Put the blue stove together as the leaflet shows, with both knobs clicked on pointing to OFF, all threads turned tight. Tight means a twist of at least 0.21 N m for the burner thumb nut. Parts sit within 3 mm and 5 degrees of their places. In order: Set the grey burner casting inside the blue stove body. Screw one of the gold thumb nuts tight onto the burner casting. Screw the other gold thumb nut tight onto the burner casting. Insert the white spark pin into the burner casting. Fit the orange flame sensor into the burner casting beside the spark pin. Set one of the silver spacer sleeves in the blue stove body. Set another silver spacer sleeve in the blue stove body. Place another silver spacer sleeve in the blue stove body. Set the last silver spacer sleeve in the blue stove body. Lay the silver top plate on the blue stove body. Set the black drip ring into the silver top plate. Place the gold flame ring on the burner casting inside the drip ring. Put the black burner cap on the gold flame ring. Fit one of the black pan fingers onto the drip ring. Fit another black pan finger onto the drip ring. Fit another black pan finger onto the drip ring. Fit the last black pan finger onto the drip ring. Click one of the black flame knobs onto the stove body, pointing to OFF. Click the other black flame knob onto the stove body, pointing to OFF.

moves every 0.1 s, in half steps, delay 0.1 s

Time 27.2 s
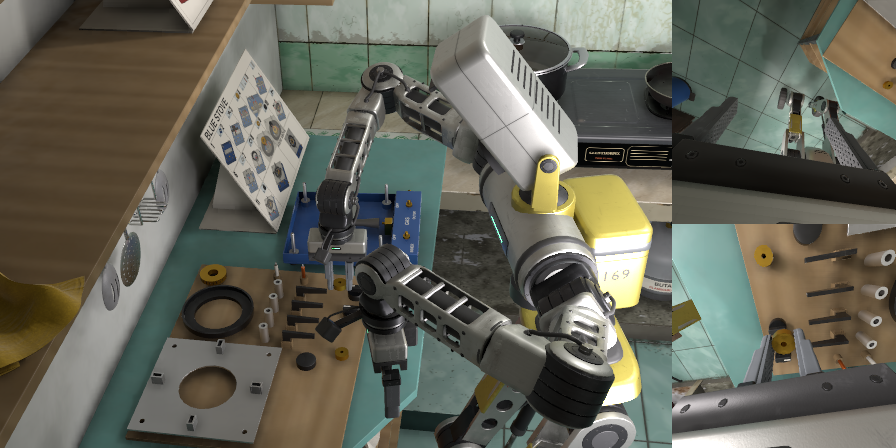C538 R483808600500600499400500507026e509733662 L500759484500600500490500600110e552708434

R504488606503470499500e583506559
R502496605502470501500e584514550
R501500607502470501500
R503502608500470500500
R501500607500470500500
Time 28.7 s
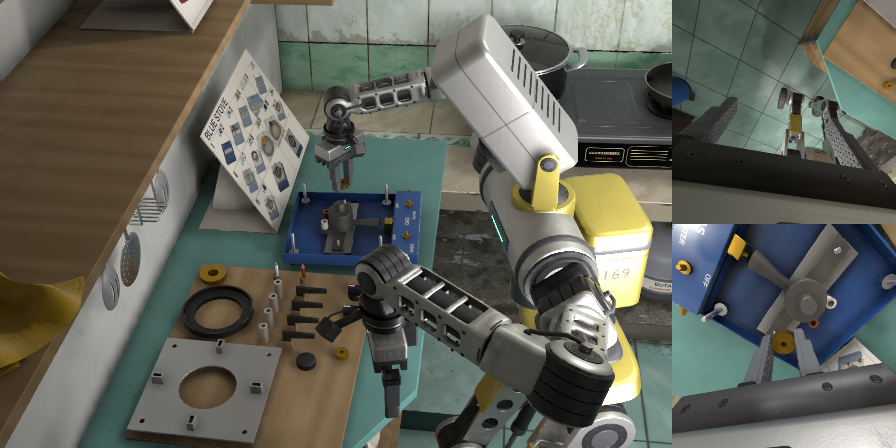C538 R486810687501600499428500431026e556743683 L500759484500600500490500600110e552707434

R500552526500474500500
R500538507500482500500
R499520502502490501500
R498506499
hold
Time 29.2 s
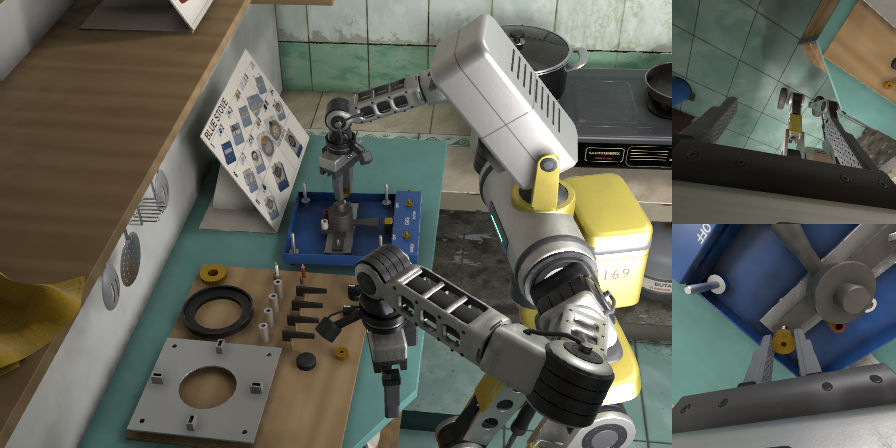C538 R486820692501600500441501419026e553742683 L500759484500600500490500600110e552707434

hold
R501506498
R504514498499500497500
R504516498
R501512498500500500500
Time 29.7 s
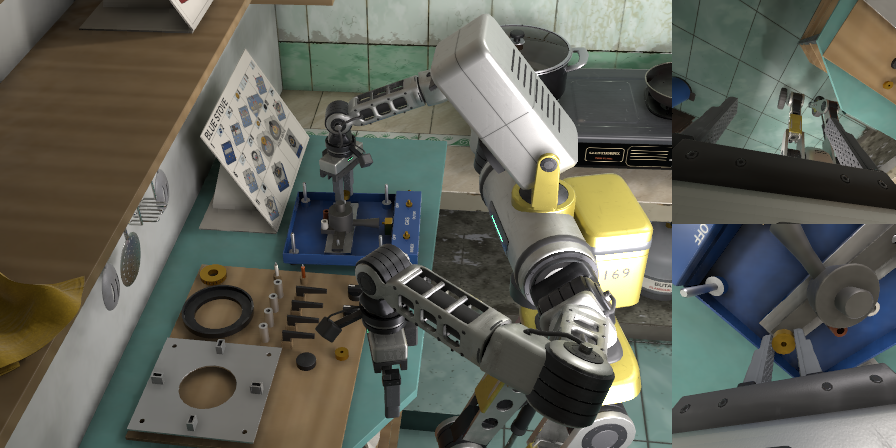C538 R486822691502600500441501419026e553742683 L500759484500600500490500600110e552707434

R500508500
R500510500
R500514500
R500518500
R500518500500500500506
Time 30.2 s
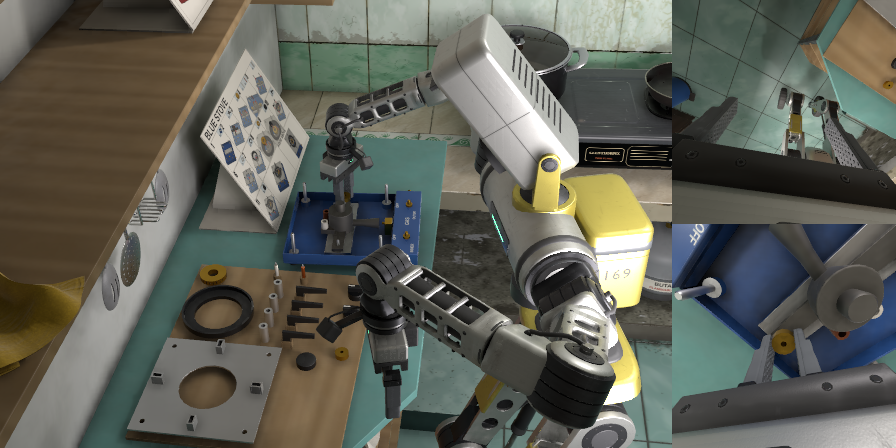C538 R486823691501600500441501419026e552742683 L501759484500600500490500600110e552707434

R500518500498500499505
hold
hold
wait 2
R499508502
R499500502
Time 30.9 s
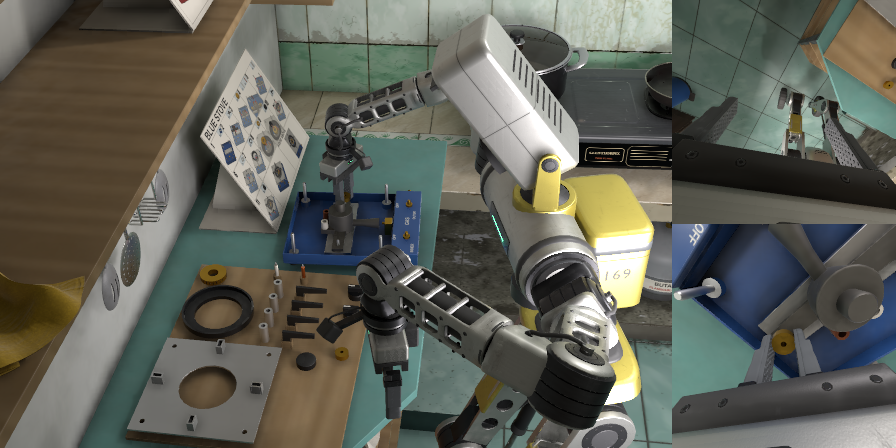C538 R486823691502600500441501419025e552742683 L501759484500600500490500600110e552707434

R500494500
R500490500
hold
R500496500
hold
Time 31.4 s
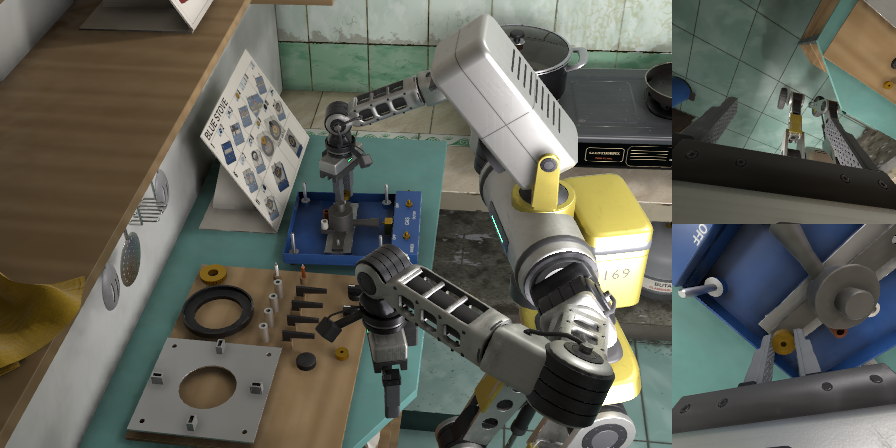C538 R486822691502600500441501419025e552742683 L500759484500600500490500600110e552707434

hold
R500502500498500499500
R502504501496500495500
R501504503494500494500
R500502500494500494500
R500502500
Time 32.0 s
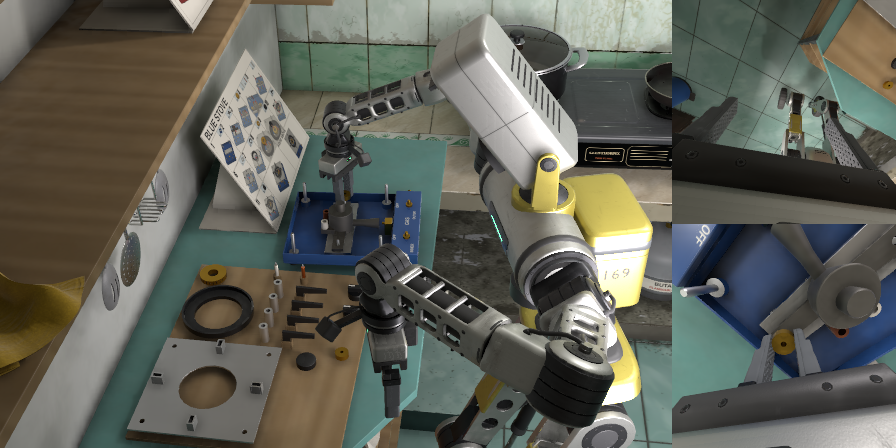C538 R486823692505600496441500419025e550742683 L500759484500600500490500600110e552707434

R500502500499500497500
R500500500
hold
R500500500
R500504500
R502506501
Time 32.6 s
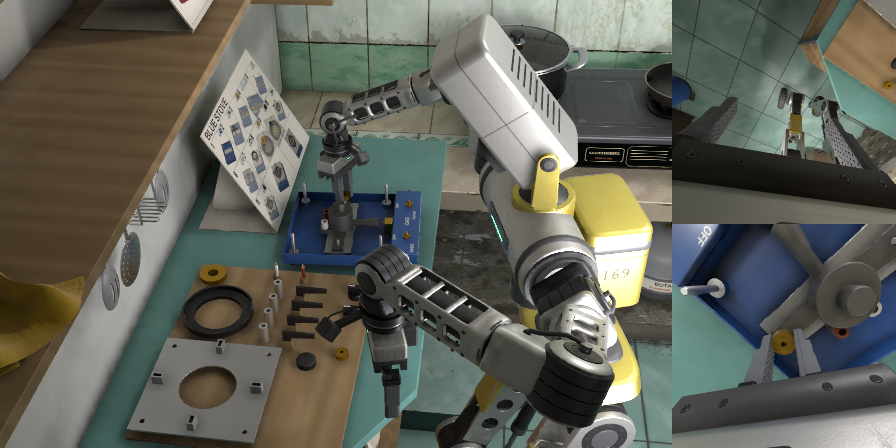C538 R486823691507600496441500419025e549742682 L500759484500600500490500600110e552707434

R502508501
R500508500
R501508498
R501508498
R501508498
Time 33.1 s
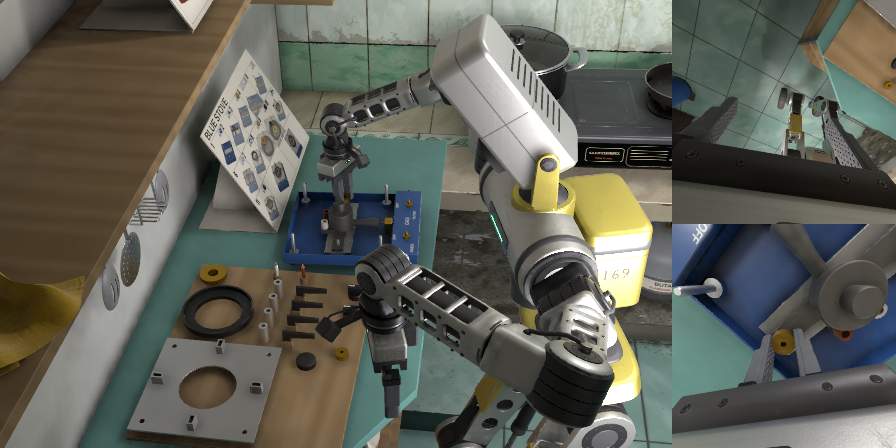C538 R486825692507600496441500419025e548742682 L500759484500600500490500600110e552707434

R502506501
hold
hold
R503502499
R503504499
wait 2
R503504499500500500492
hold
R503504499498524499500
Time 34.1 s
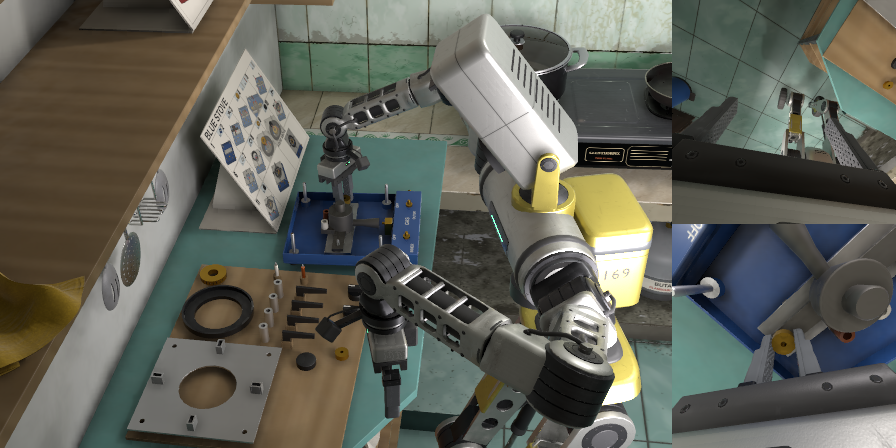C538 R486826692506600496441500419025e548742682 L500759484500600500490500600110e552707434

R503504499498570499500
R503504499498602499500
R503504499498612499500
R501504498498614499500
R501504498498614499500
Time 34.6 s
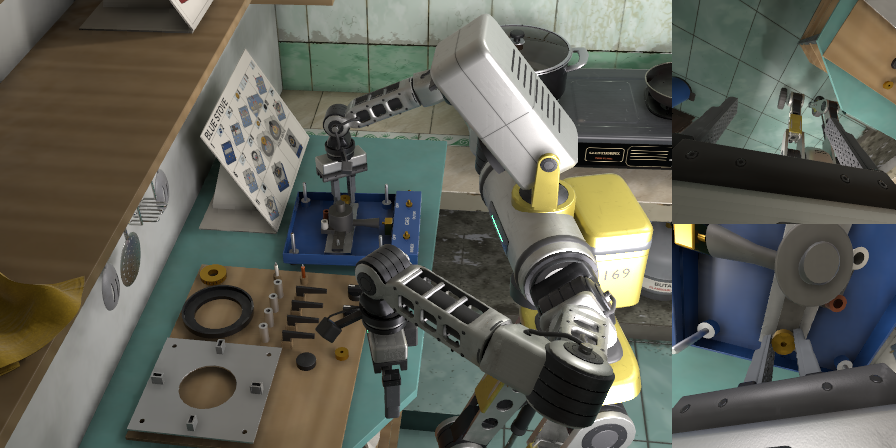C538 R486826692502600493404500471025e550742683 L500759484500600500490500600110e552707434

R501504498498612499500
R501504498498612499500
R500504500500614500500
R500504500499614502500
R500504500499614502500e512504500
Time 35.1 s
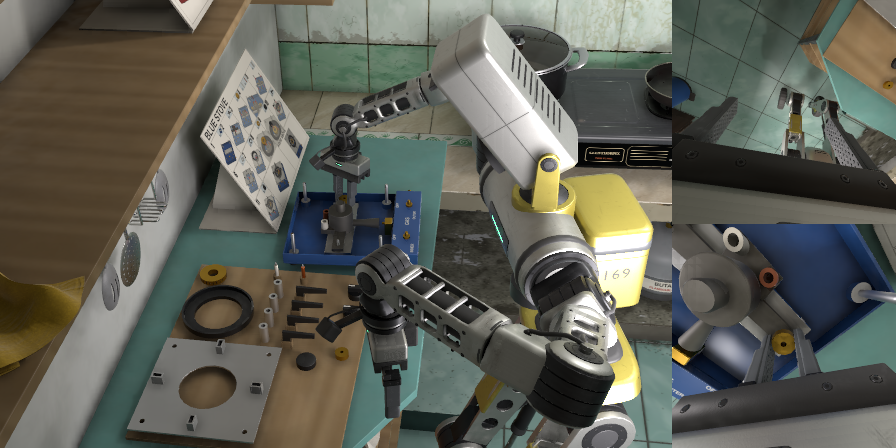C538 R486826692496600495428500569025e554742683 L500759484500600500490500600110e552707434

R500504500498614499500
R500504500499614502500
R500504500499614502500
R500504500498614499500
R500504500500614500500
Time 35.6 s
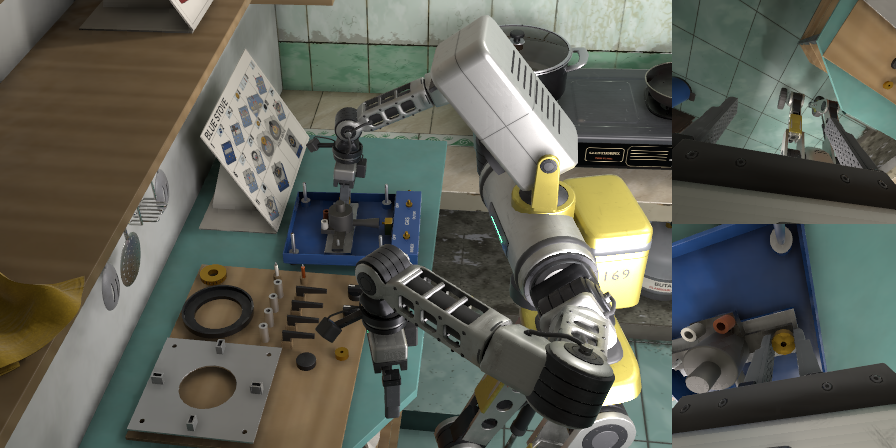C538 R486826691493600502525500597025e556742683 L500759484500600500490500600110e552708434

R500504500499612502500
R500504500499612502500
R502504501500614500500
R502504501499614502500
R502504501499614502500
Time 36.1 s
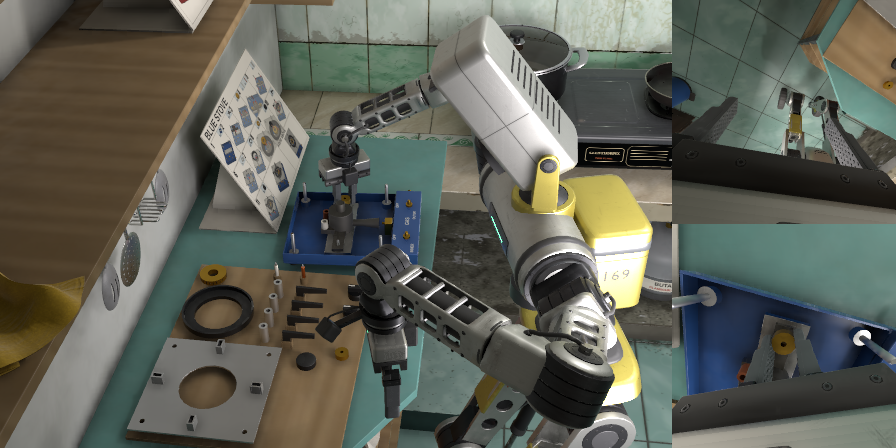C538 R486826691498600507596500526025e553742683 L500759484500600500490500600110e552708435

R502504501500614500500
R502504501500614500500
R502504501500614500500
R502504501500614500500
R502504501500614500500
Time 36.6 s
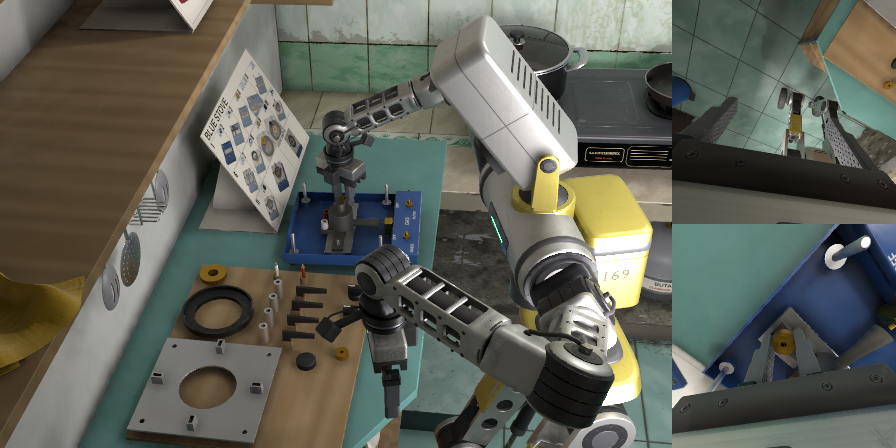C538 R486826691506600505570500429025e549743682 L500759484500600500490500600110e552708434

R502504501500588500500e493496500
R502504501500544500500
hold
hold
hold
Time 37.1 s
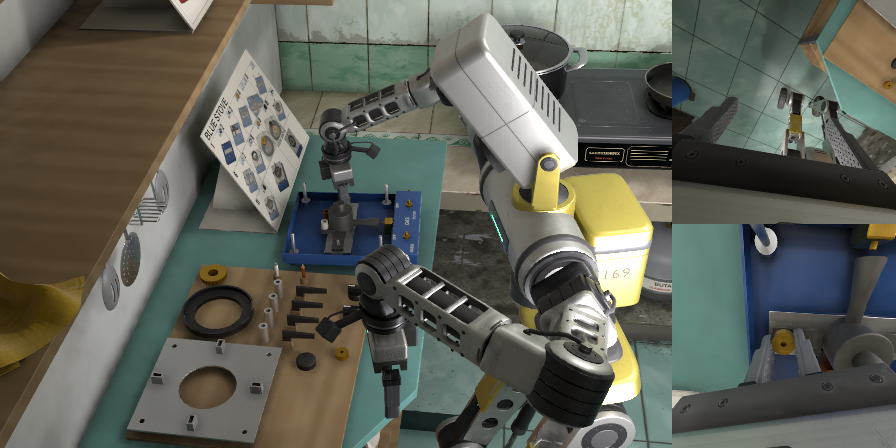C538 R486826691508600501517500401025e547743682 L500759484500600500490500600110e552707434

R503504499500500500511
hold
hold
hold
R499500502500500504500
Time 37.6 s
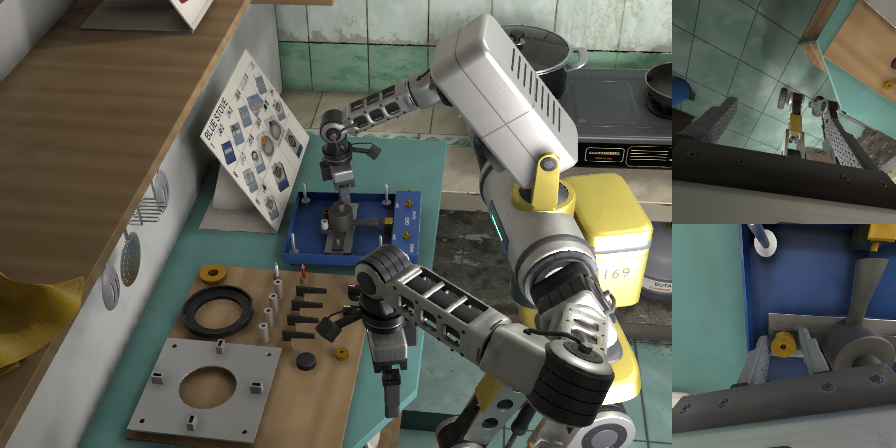C538 R487827691508600501517500401036e548743682 L500759484500600500490500600110e552707434

R499500502497500512500
R500500500496476514500
R500498500497430508500
R498498499499398502500
R498500499500390500500
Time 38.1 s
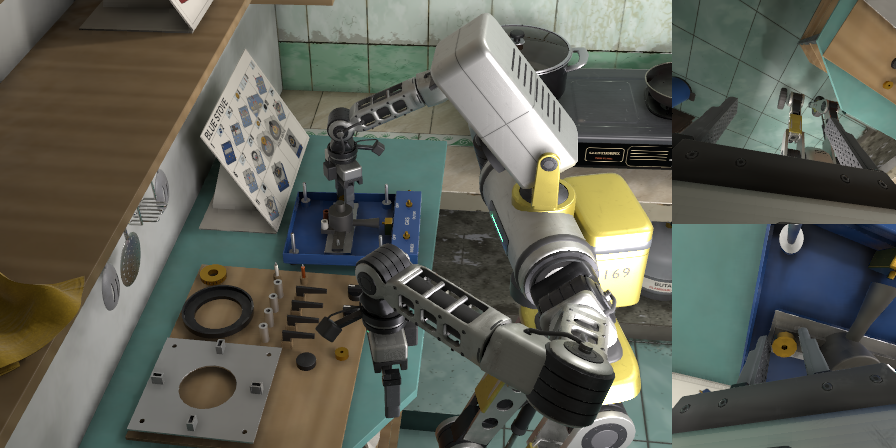C538 R486827692501600500558500418036e551742683 L500759484500600500490500600110e552707434

R500500500500388500500
R500498500500388500500
R500500500500388500500
R500500500500388500500
R500500500500386500500
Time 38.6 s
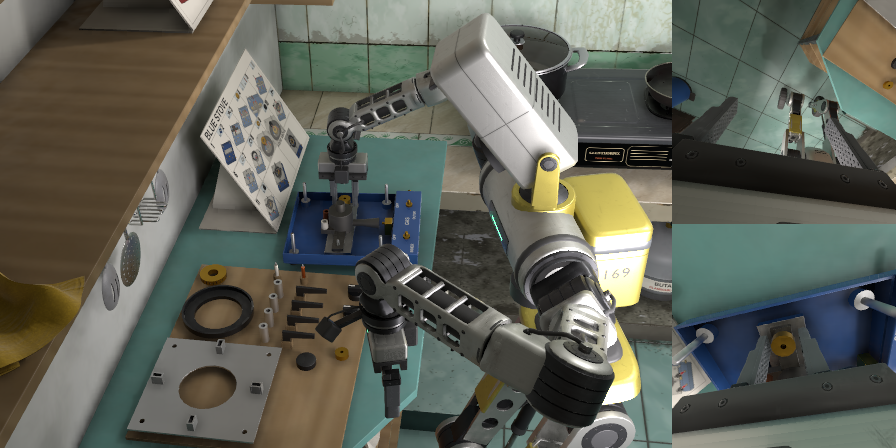C538 R486827692501600500600499499036e551741683 L500759484500600500490500600110e552707434

R500500500500386500500
R500498500500388500500
R500498500499388502500
R500500500500388500500
R500500500500388500500
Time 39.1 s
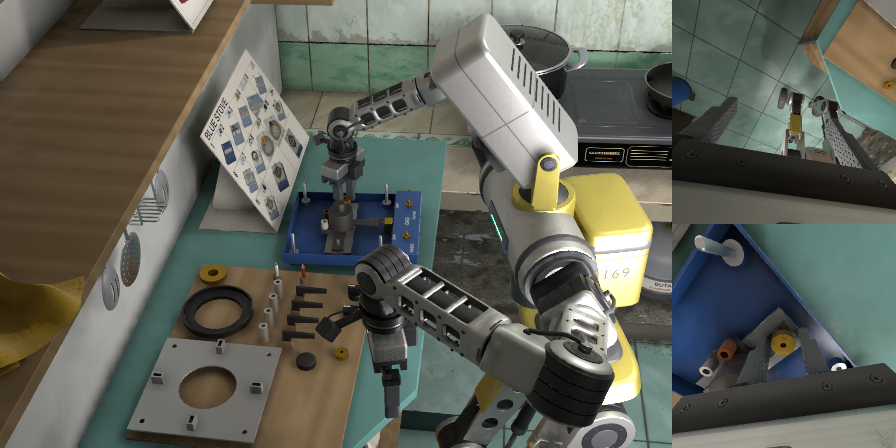C538 R486826692500600499550500587036e551741683 L500759484500600500490500600110e552707434

R500498500500388500500
R500498500500388500500
R500500500500388500500
R500500500500388500500
R500500500500388500500
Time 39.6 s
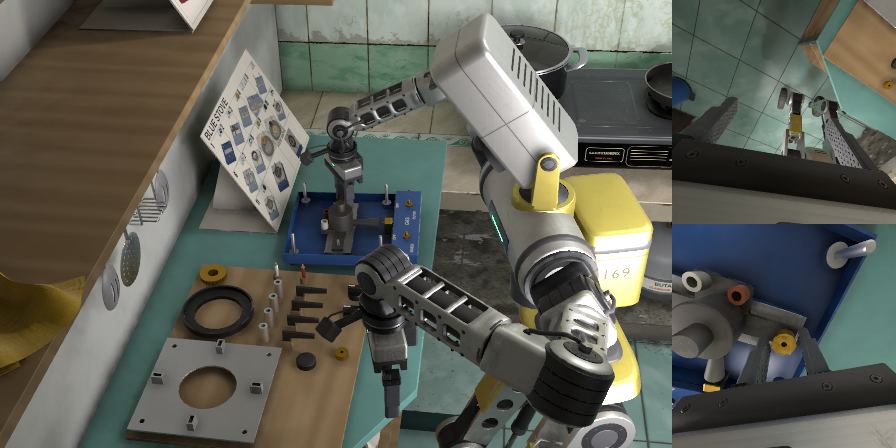C538 R486826692501600500449500586036e551741683 L500759484500600500490500600110e552707434

R500498500500388500500
R500498500499388502500
R500500500500388500500
R500500500500388500500
R500500500500386500500
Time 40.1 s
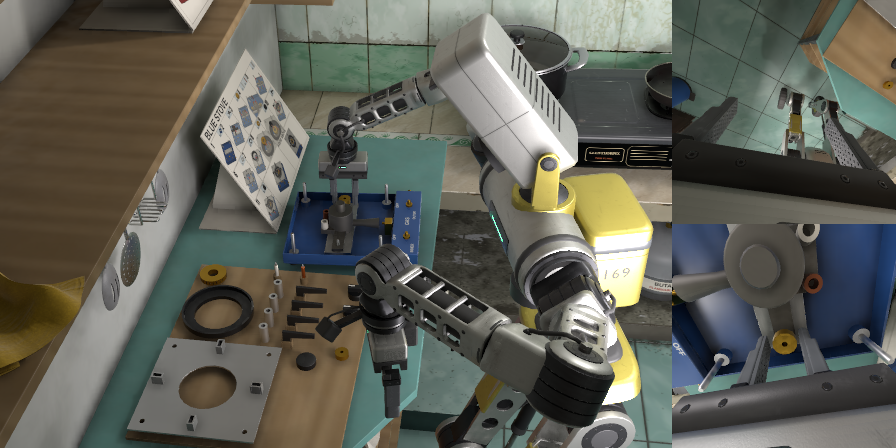C538 R486826691500600500400500498036e552741683 L500759484500600500490500600110e552707434

R500498500500388500500
R500498500500388500500
R500500500500412500500
R499500502500458500500
hold
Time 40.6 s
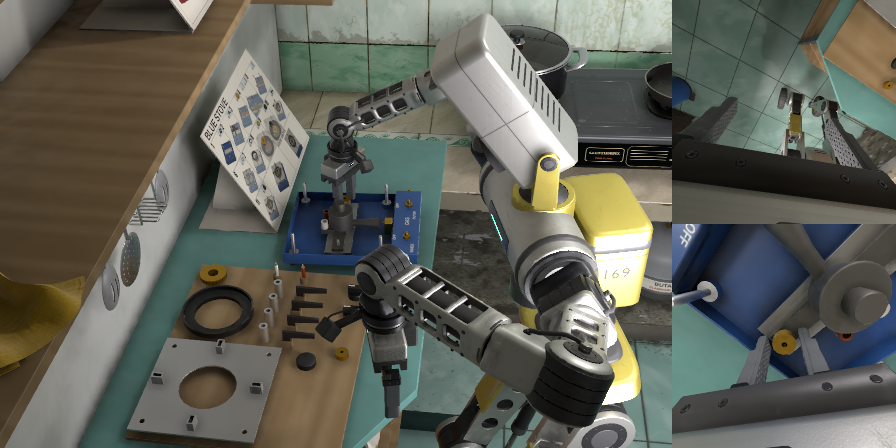C538 R486826691500600500441500419036e552741683 L500759484500600500490500600110e552707434

R500500500
hold
R500500500500500500483
hold
hold
hold
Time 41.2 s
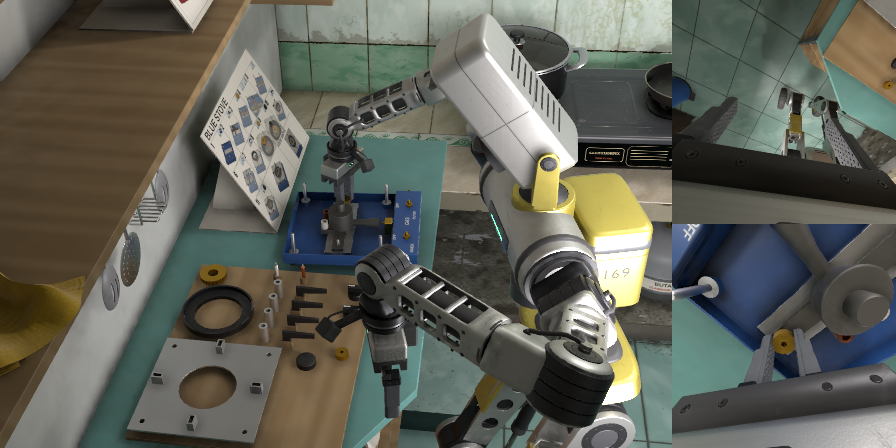C538 R486826691500600500442500419025e551741683 L500759484500600500490500600110e552707434

R500500500500526500500
R502500501500570500493
R502500501500600500500
R502500501500610500500
R500500500500610500500
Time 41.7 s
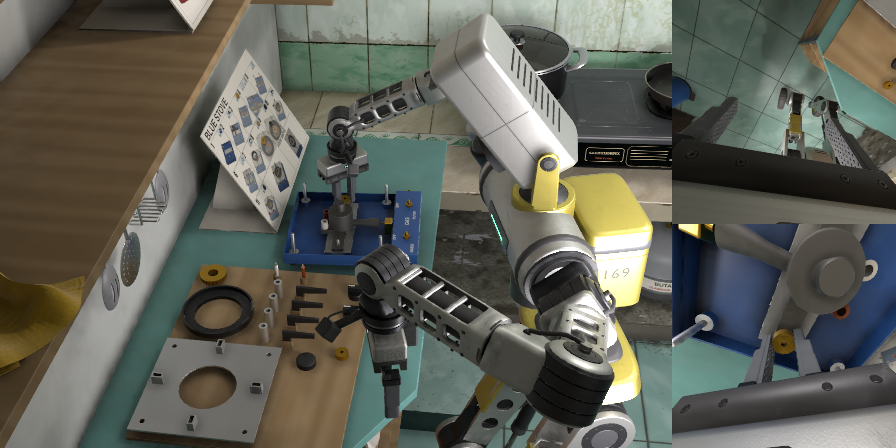C538 R486826691500600500408500461025e551741683 L500759484500600500490500600110e552707434

R500500500500610500500
R502500501500612500500
R502500501500612500500
R502500501500612500500
R502500501500612500500
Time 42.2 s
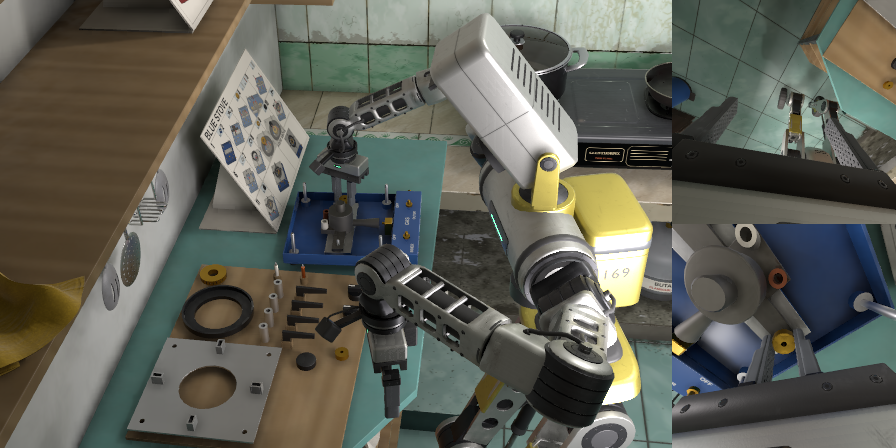C538 R486826691500600500420500560025e551741683 L500759484500600500490500600110e552707434

R502500501500612500500
R502500501498612499500
R502500501498612499500
R502500501500612500500
R502500501500610500500
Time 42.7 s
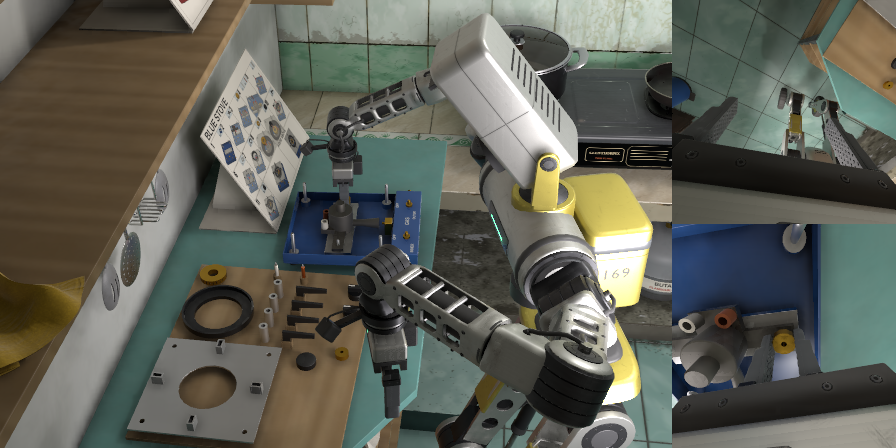C538 R486826691500600500512500599025e551741683 L500759484500600500490500600110e552707434

R502500501500610500500
R502500501500612500500
R502500501500612500500
R502500501500612500500
R500500500500612500500
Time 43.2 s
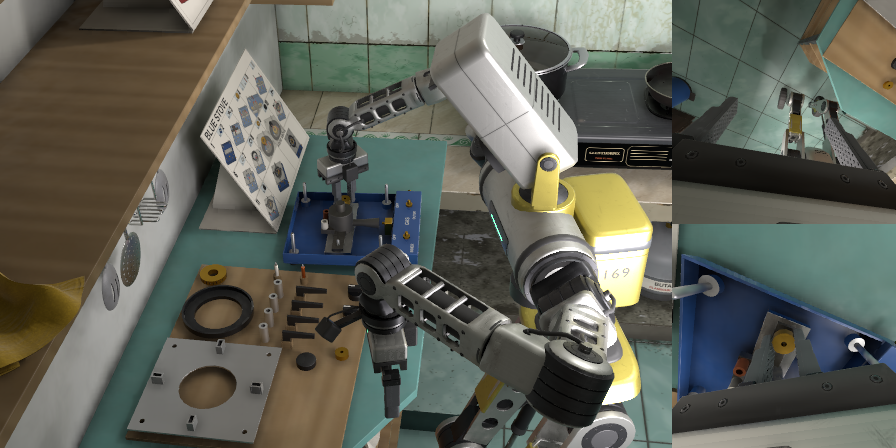C538 R486826691501600500592500539025e551741683 L500759484500600500490500600110e552707434

R500500500500612500500
R502500501500612500500
R502500501500612500500
R502502501500610500500
R500502500500610500500
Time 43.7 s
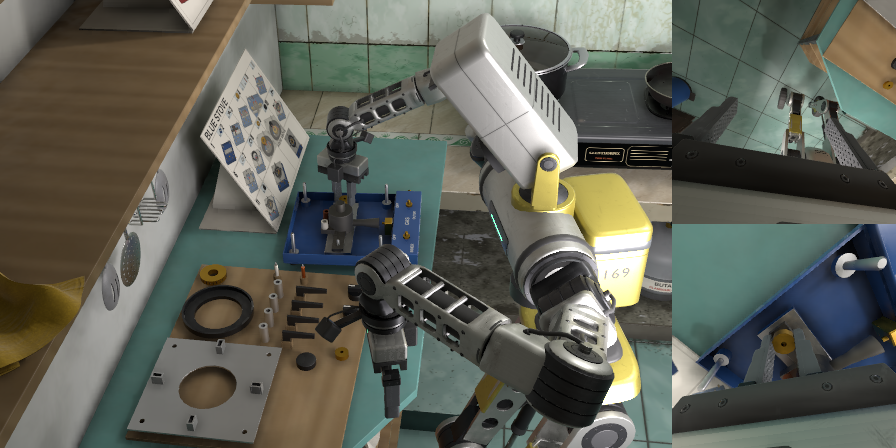C538 R486826691501600500580499440025e551741683 L500759484500600500490500600110e552707434

R500502500500612500500
R500502500500586500500
R502500501500542500500
hold
hold
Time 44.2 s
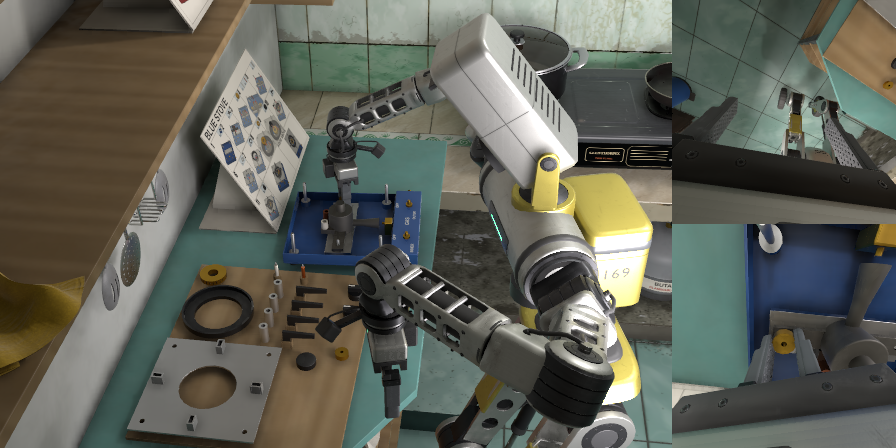C538 R486826691501600500521499402025e551741683 L500759484500600500490500600110e552707434

R500500500500500500511
hold
hold
hold
R500500500500492500500
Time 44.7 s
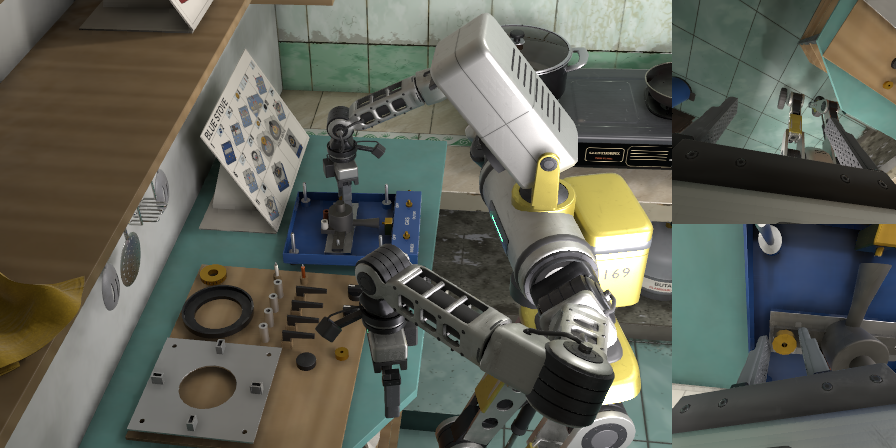C538 R486826692501600500521499402036e551741683 L500759484500600500490500600110e552707434

R500500500500452500500
R500500500500410500500
R500500500500392500500
R500500500500388500500
R500500500499388502500
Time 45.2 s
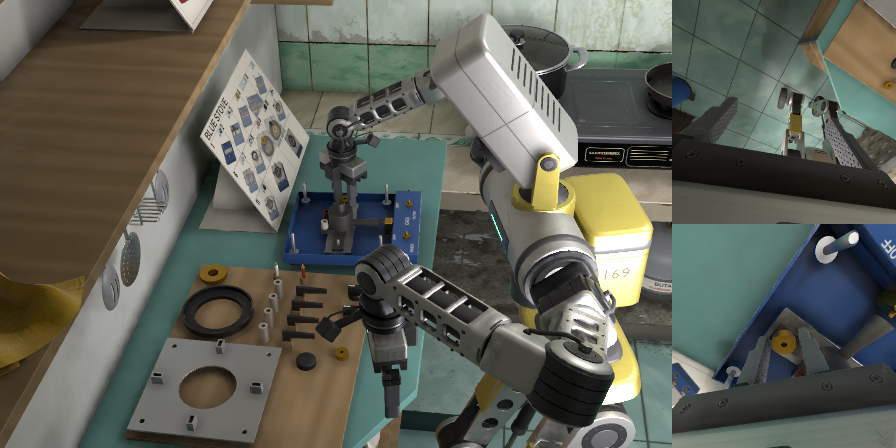C538 R486826692501600500577499436036e551740683 L500759484500600500490500600110e552707434

R500500500499388502500
R500500500500388500500
R500500500502388501500
R500500500502388501500
R500500500500388500500
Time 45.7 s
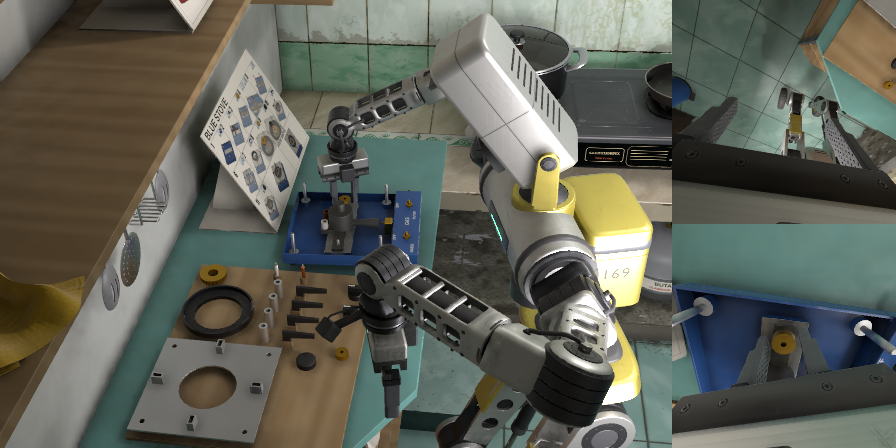C538 R486826692500600500594500535036e551740683 L500759484500600500490500600110e552707434

R500500500500388500500
R500500500500388500500
R500498500500386500500
R500500500500386500500
R500500500500388500500
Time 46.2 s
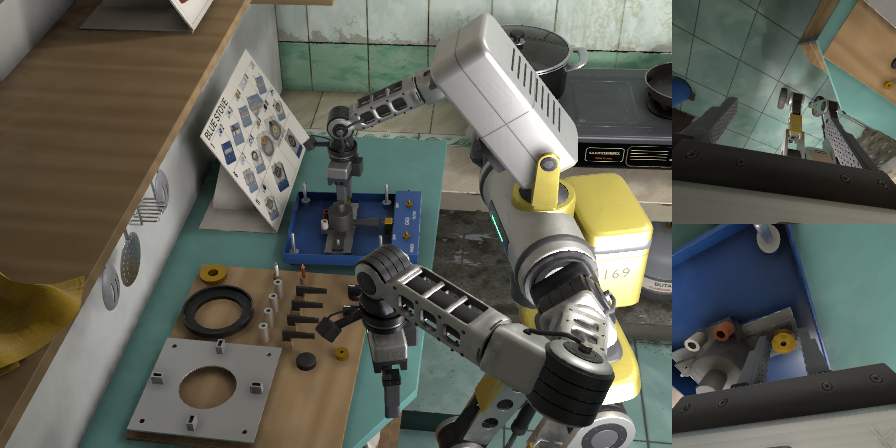C538 R486826692500600500504500600036e551740683 L500759484500600500490500600110e552707434

R500500500500388500500
R500500500500388500500
R500500500500388500500
R500500500500388500500
R500500500500388500500
